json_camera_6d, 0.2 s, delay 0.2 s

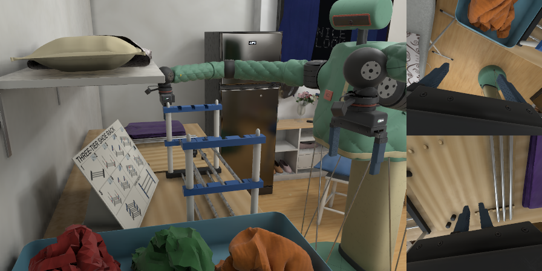R -186 -91 1656, 0 95 30, -24 -29 93, 21. L 347 56 766, 1 95 30, -40 -27 88, 110. Base. Camera 590, -1 -95 -30
{"right": {"position": [-0.186, -0.091, 1.656], "rotation": [-0.972, 0.074, -0.225, -0.237, -0.290, 0.927], "gripper": 0.021}, "left": {"position": [0.347, 0.056, 0.766], "rotation": [-0.917, 0.125, -0.378, -0.398, -0.273, 0.876], "gripper": 0.110}, "base": [0.000, 0.000, 0.000]}

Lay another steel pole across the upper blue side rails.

{"right": {"position": [-0.230, -0.062, 1.744], "rotation": [-0.974, 0.073, -0.217, -0.228, -0.292, 0.929], "gripper": 0.021}, "left": {"position": [0.347, 0.055, 0.766], "rotation": [-0.917, 0.125, -0.378, -0.398, -0.274, 0.876], "gripper": 0.110}, "base": [0.000, 0.000, 0.000]}
